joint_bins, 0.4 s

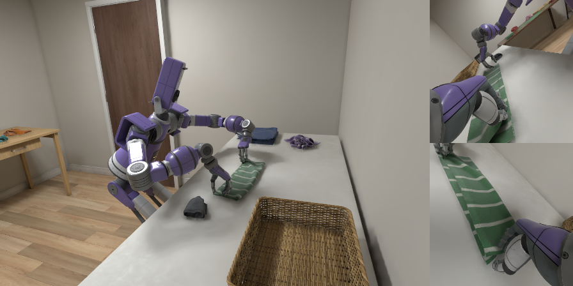R joints 94 56 -59 116 65 -79 29, 502 -185 808, -19 -9 -98, 89 41 -21, 29, tips 15 25 125, 21 69 125, 4 69 125, -13 70 122. L joints 99 61 -66 91 121 -70 -72, 513 214 817, 5 -17 -98, 1 99 -17, 0, tips 15 -37 124, 21 -50 125, 3 -53 126, -13 -47 122. Torso joints 290. Base. Camera 893 -1225 1393, -34 89 -30, 94 34 -5

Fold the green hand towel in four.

128 128 128 128 128 128 128 76 128 128 128 128 128 128 128 128 128 128 128 128 126 124 126 122 128 125 129 0 128 128 128 128 128 128 128 128 128 128 128 128 128 128 128 128
